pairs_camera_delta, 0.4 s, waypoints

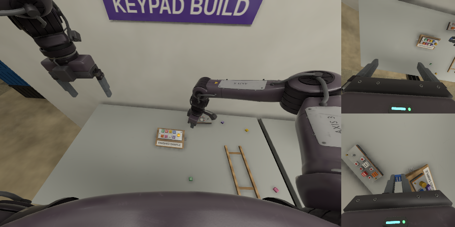R 137 69 697, -1 63 78, -48 68 -55, 17. L -275 -71 393, 0 62 78, 100 0 0, 110. Base. Head 0 51. Camera 695, 0 -62 -78

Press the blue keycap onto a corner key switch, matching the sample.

R: position x=+95 y=-71 z=+77 rotation rx=+0.3 ry=-11.9 rz=-15.2 grip=-17 | L: position x=+0 y=+0 z=+0 | base forward=+0 left=+0 turn_left=+0.0
